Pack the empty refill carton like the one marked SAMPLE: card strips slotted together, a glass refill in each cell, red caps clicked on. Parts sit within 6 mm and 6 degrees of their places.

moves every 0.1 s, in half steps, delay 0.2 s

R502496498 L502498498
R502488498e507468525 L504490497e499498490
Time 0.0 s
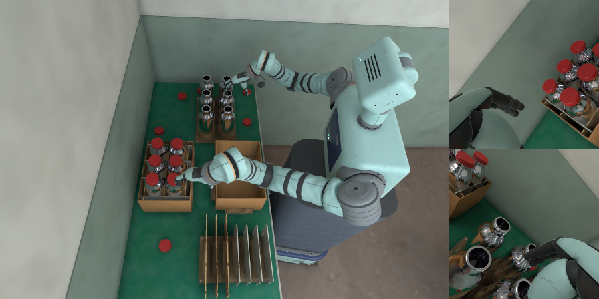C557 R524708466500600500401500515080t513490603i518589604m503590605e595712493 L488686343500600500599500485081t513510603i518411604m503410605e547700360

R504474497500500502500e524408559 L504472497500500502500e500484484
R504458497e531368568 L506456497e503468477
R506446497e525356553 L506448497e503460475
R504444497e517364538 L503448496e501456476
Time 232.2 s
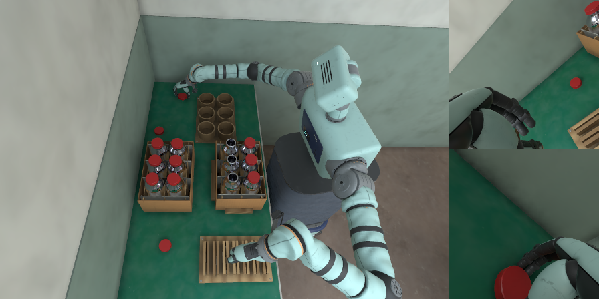C557 R454769517499600500403499522051t513505605i520568605m505568605e551720518 L523695292500600499598500520016t512474605i520446605m505446606e610680271

Rt500503500i500495500m500495500
Rt500498500i500495500m500495500
Rt500507500m500496499
R502492500t502526496i499490497m500490496
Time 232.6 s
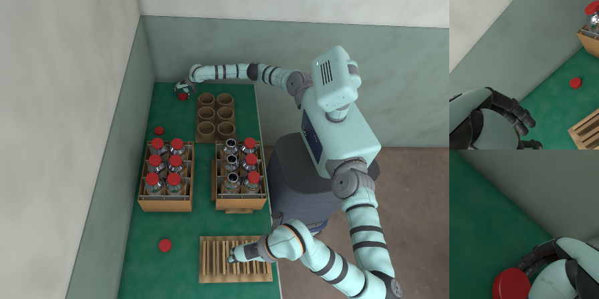C557 R454769517499600500403499522044t513506605i520563605m505563606e551720518 L523695292500600499598500520016t512474605i520446605m505446606e610680271

R504470496t504543488i498483495m499484493
R509448485t504545486i498481494m499481492
R523438458500492500500t504545484i497477493m499478491
R535438435500484498500i497476493m500477491
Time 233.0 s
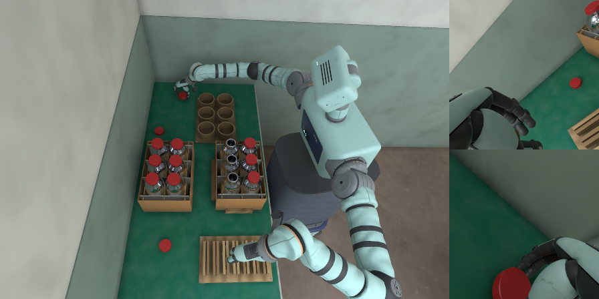C557 R455765516499600500403499523040t513509605i520562605m505562605e552719519 L523695292500600499598500520016t512474605i520446605m505446606e610680271

R540442423500482498500
R542446419498482500500i498476492
R542448417498482498500
R544450414498482498500
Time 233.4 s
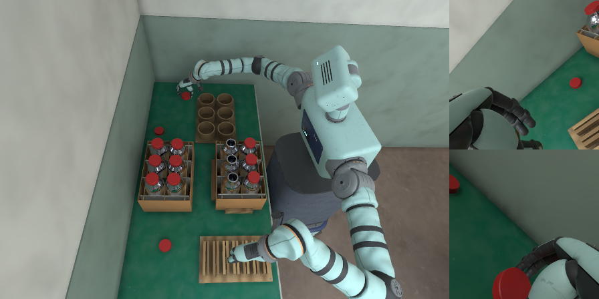C557 R462753502499600501401499512040t513509605i519562606m505562605e555715524 L523695292500600499598500520016t512474605i520446605m505446606e610680271

R544448416498482498500
R544448416498482498500
R544448414500482498500
R542448417500482498500
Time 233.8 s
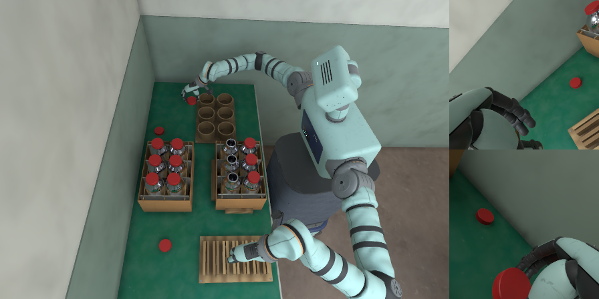C557 R472742483499600501400499498040t513509605i520561605m505561605e556710526 L523695292500600499598500520016t512474605i520446605m505446606e610680271

R542448417498480500500e471488486
R544448416498480500500e467490483
R544448414498482498500e460484477
R542448417498482498500e454480471
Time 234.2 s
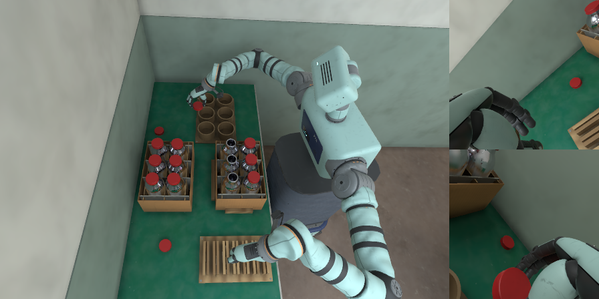C557 R481731465499600501401499484040t513509605i520561605m505561605e552706525 L523695292500600499598500520016t512474605i520446605m505446606e610680271

R544448416498482498500t502545483e451480466
R544448414498482498500e447478460
R542446415498480500500e444474454
R544448414498480500500e444474448
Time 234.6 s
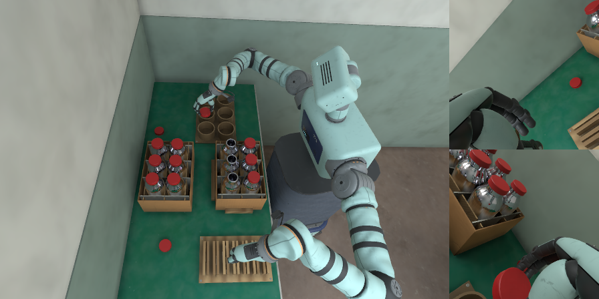C557 R490720446499600501404500472040t512509605i520561605m505561605e542701519 L523695292500600499598500520016t512474605i520446605m505446606e610680271

R544452414500482498500e443474440
R545460412500482498500e445474434
R547470410498480500500e448480430
R547480410498480500500t506544484e454488423
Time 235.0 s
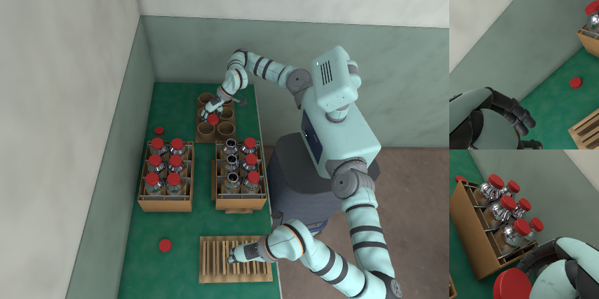C557 R500710427500600501409500458040t510509604i520561605m505562605e530695508 L523695292500600499598500520016t512474605i520446605m505446606e610680271

R547490408498480498500e458494417
R549500408498480498500e465500410
R549508410498482500500e471508412
R546508416498482500500e477510415
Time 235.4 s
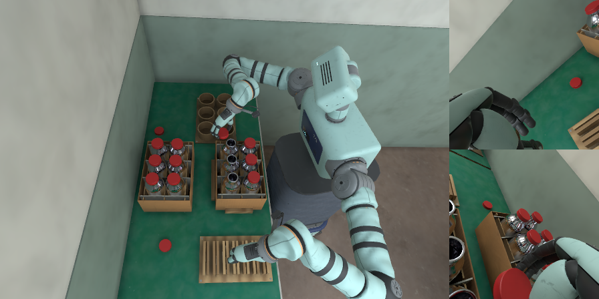C557 R510708407500600501416500445040t511509604i520561605m505562605e520690491 L523695292500600499598500520016t512474605i520446605m505446606e610680271

R535506435498486500500e487514433
R525504456498492500500
R515500481498496500500t507545484
R506498498
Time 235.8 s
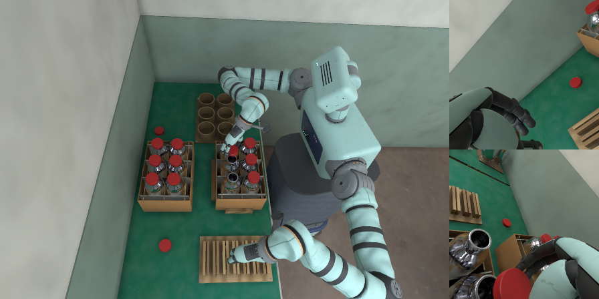C557 R519710390499600501423500436040t511509604i520561605m505562605e515691473 L523695292500600499598500520016t512474605i520446605m505446606e610680271

hold
hold
hold
hold
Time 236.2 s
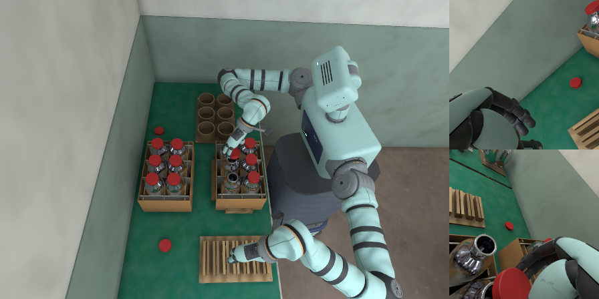C557 R520710388499600500424500435040t513509605i520561605m505561605e514691470 L523695292500600499598500520016t512474605i520446605m505446606e610680271

hold
R502498506
hold
hold
hold
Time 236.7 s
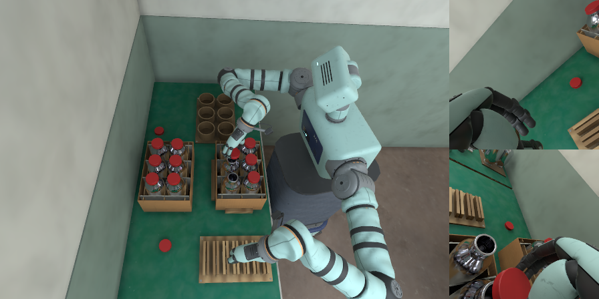C557 R520710388499600500424500435040t513509605i520561605m505561605e514691470 L523695292500600499598500520016t512474605i520446605m505446606e610680271

R500514502
R498532500500498498500
R498536502
R498532502t503545484
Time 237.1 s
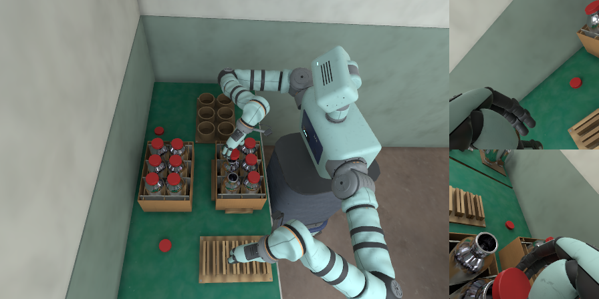C557 R520713388500600500424500435040t513509605i520561605m505561605e515692470 L523695292500600499598500520016t512474605i520446605m505446606e610680271

R500526502
R502518502e506530500
R502516502
R502516502
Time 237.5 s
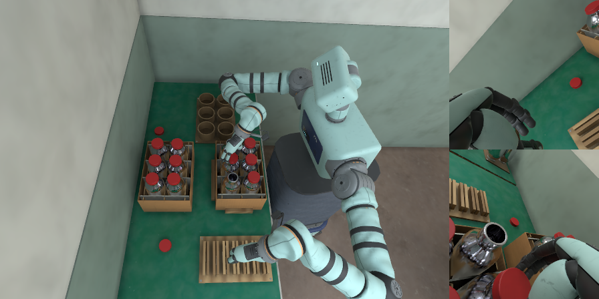C557 R519720388501600500424501435040t513509605i520561605m505561605e516699471 L523695292500600499598500520016t512474605i520446605m505446606e610680271

R502516504
R502516504
R502516502
hold
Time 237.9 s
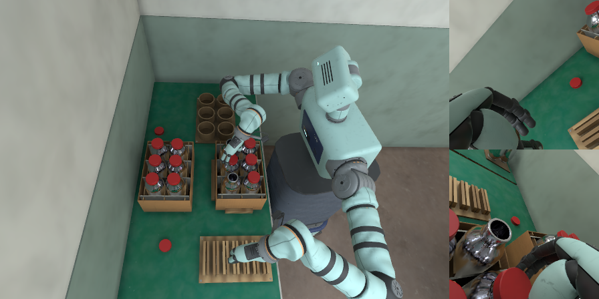C557 R519722388500600500424500435040t513508605i520561605m505561605e517703471 L524695292500600499598501520016t512474605i520446605m505446606e610680271

hold
R502514504
R502512504
R502504504
R502494504
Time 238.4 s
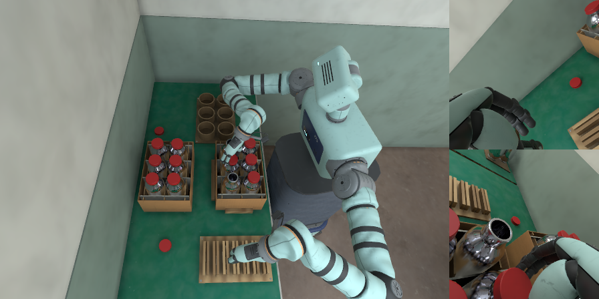C557 R519723388500600500424500435040t512508605i520561605m505561605e517704471 L523695292500600499598500520016t512474605i520446605m505446606e610681271

R502484504
R502478504
R504480502
hold
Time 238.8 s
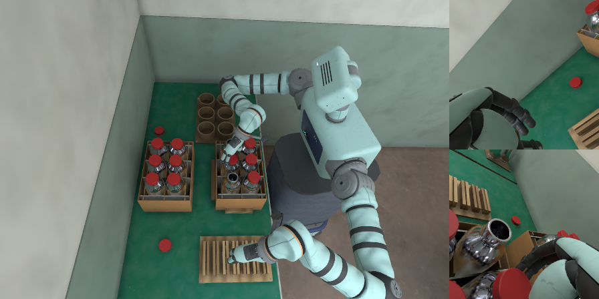C557 R519722388501600500424501435040t512508605i520561605m505561605e516702471 L523695292500600499598500520016t512474605i520446605m505446606e610681271

hold
R500496502
hold
hold
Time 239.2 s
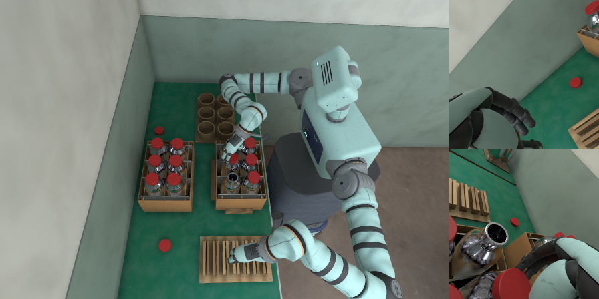C557 R519720388500600500424500435040t512508605i520561605m505561605e516700471 L523695292500600499598500520016t512474605i520446605m505446606e610680271

R502502502
R502506502
R502508504
R502508504
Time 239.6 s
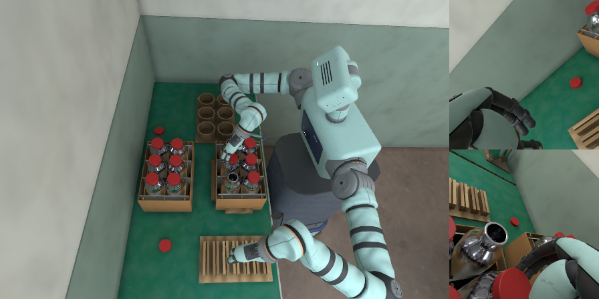C557 R519720388500600500424500435040t512508605i520561605m505561605e516701471 L523695292500600499598500520016t512474605i520446605m505446606e610680271

R502504502
hold
hold
Rt503535491i498483495m500483493
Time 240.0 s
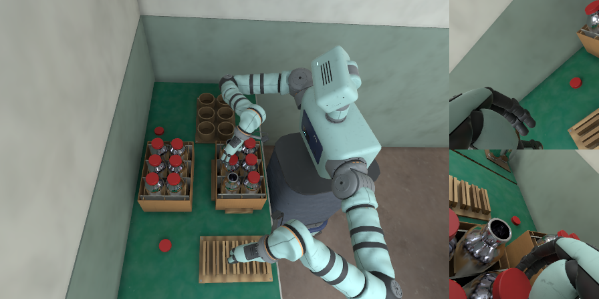C557 R519722388500600500424500435040t512508605i520561605m505561605e516702472 L523695292500600499598500520016t512474605i520446605m505446606e610680271

Rt501513499i500494499m500494498
Rt500499500i500501500m500501500
Rt500499500
Rt500499500i499502500m500502500
Rt500499500i500502500m500502500
Rt500497499i500506500m500506500
Rt501495499i500511500m500510500
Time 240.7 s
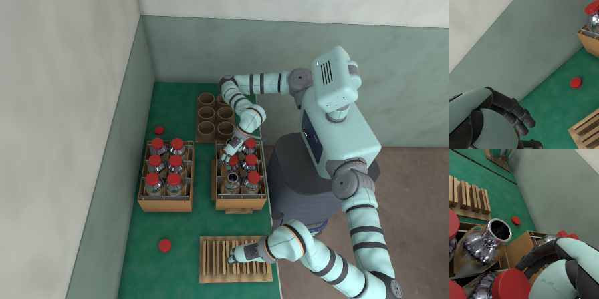C557 R519722388500600500424500435046t512505605i520563605m505563605e516702471 L523695292500600499598500520016t512474605i520446605m505446606e610680271

Rt501493500i500515500m500514500
Rt500496500i500511500
hold
Rt500501500
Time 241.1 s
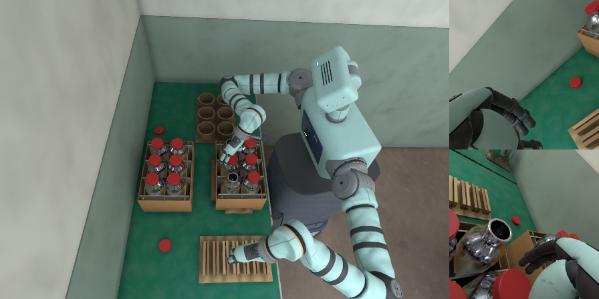C557 R519722388500600500424500435064t513499604i520576605m505575606e516702471 L523695292500600499598500520016t512474605i520446605m505446606e610680271

R502494502
R500470502
R496446506e492464499
R476438524500504500500e495464516
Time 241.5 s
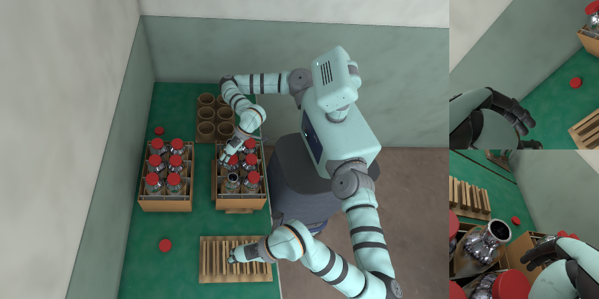C557 R519721388500600500424500435067t513499604i520579605m505579605e516702471 L523695292500600499598500520016t512474605i520446605m505446606e610680271

R449444544500510500500e503472538
R430462560500512500500e510492551
R421480566500514502500e514508553
R419488568500516502500e516514549
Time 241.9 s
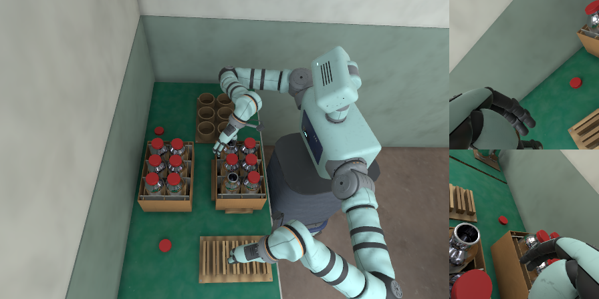C557 R511709394500600500421500438067t513499604i520579605m505579605e516694476 L523695292500600499598501520016t512474605i520446605m505446606e610680271

R419488566500516500500e515512541
R417494567500514500500e515514535
R419504566500514502500e514520529
R421518566502516502500e516526523
